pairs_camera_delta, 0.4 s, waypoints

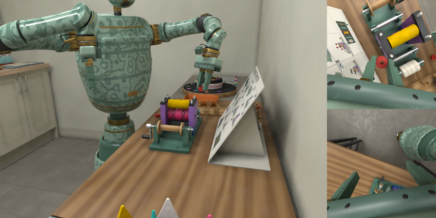R -255 -98 879, 3 95 30, -31 -28 91, 110. L 157 -88 1014, -22 97 13, -56 -23 80, 25. Base. Camera 424, -3 -95 -30

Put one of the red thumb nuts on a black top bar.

R: position x=+0 y=+0 z=+0 | L: position x=-28 y=+2 z=+15 rotation rx=-0.1 ry=-6.7 rz=-1.3 grip=-5 | base forward=+0 left=+0 turn_left=+0.0
